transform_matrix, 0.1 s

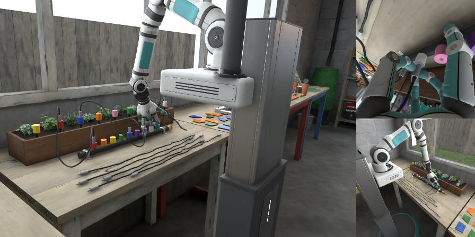R 533 -149 64, 5 -45 -89, 100 -2 6, 7, tips 0 -12 132, 90 -29 145, 5 11 131, -7 7 130, -100 -32 140. Base. Camera -383 826 455, 59 -77 -25, -78 -62 5
matrix: 0.044 0.998 0.048 0.533 0.890 -0.018 -0.455 -0.149 -0.453 0.063 -0.889 0.064; gripper: 0.007; thumb: 0.000 -0.012 0.132; index: 0.090 -0.029 0.145; middle: 0.005 0.011 0.131; ring: -0.007 0.007 0.130; little: -0.100 -0.032 0.140
base: 0.000 0.000 0.000

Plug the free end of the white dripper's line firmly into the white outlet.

matrix: 0.020 0.999 0.034 0.533 0.952 -0.008 -0.307 -0.147 -0.307 0.039 -0.951 0.069; gripper: 0.012; thumb: 0.000 -0.016 0.133; index: 0.107 -0.035 0.134; middle: 0.009 0.012 0.132; ring: -0.009 0.012 0.133; little: -0.110 -0.036 0.131
